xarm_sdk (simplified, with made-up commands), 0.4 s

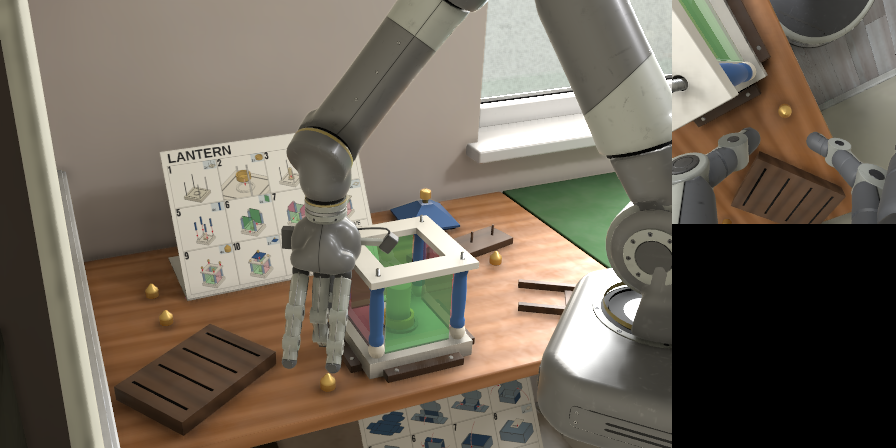R 506 11 125, 0 0 -100, -29 96 0, 51, tips 0 -39 176, 30 123 159, 0 36 178, -30 124 157. Base. Camera 22 922 793, 41 -80 -44, -89 -45 -1
arm.set_servo_cartesian([506.3, 11.3, 124.9, 179.8, -0.2, -163.1])
arm.set_gripper_position(285)
arm.move_thumb(0.0, -38.7, 175.7)
arm.move_index(30.3, 123.1, 158.5)
arm.move_middle(0.0, 35.7, 177.7)
arm.move_ring(-30.3, 124.5, 156.9)
base.move(0.0, 0.0, 0.0)

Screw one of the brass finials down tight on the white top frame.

arm.set_servo_cartesian([506.2, 15.8, 77.1, 179.8, 0.1, -161.0])
arm.move_thumb(0.0, -38.0, 175.5)
arm.move_index(30.3, 125.5, 156.8)
arm.move_middle(0.0, 36.5, 178.0)
arm.move_ring(-30.3, 124.6, 157.5)
